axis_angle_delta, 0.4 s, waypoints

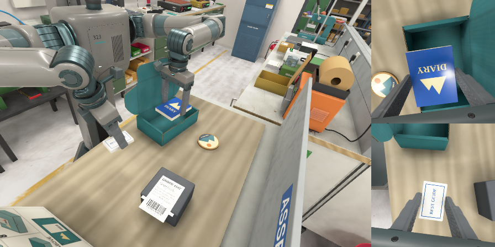R 551 -306 143, 4 27 -96, 99 -14 0, 51. L 551 -28 128, 0 1 -100, -100 6 0, 91. Base. Camera 930 -552 584, -39 66 -64, 80 59 12

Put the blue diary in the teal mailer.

right position: -1.3 -0.6 -1.2; rotation: 0.01 0.01 1.00 5.0; gripper: 4.6
left position: -0.1 0.0 -0.1; rotation: -0.73 -0.07 0.68 0.6; gripper: 8.5
base: 0.0 0.0 0.0
